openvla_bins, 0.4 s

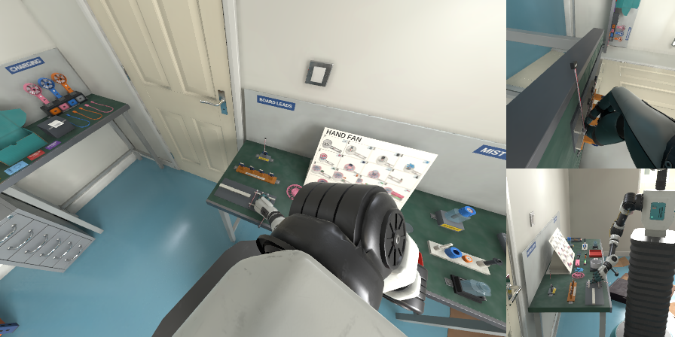R 61 148 801, 25 -32 91, -94 -32 15, 0, tips 15 38 124, 16 54 126, 7 43 72, -10 40 64, -21 39 58. Base. Head -48 52. Camera 1540, 0 -61 -79

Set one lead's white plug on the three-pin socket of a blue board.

128 125 124 128 128 128 0 128 129 128 129 127 128 128 128 126 128 128 126 127 129 127 128 128 128 128 128
